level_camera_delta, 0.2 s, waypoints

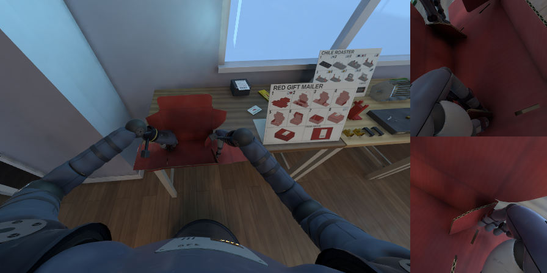R 51 568 387, -27 96 -5, -15 1 99, 91, tips 16 -6 124, 21 99 125, 4 99 125, -12 99 121, -28 100 105. L -177 587 381, -12 99 12, -95 -8 -29, 0, tips 13 -37 124, 18 -49 125, 4 -50 124, -12 -50 121, -27 -49 109. Base. Head 5 52. Camera 1404, 0 79 62, 100 0 0

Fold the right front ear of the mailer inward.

R550498505499503506501t500500500i500500500m500500500r500500500l501500500 L497513501499500501500t505476490i502513494m500505498r501501499l499501499 B500500500
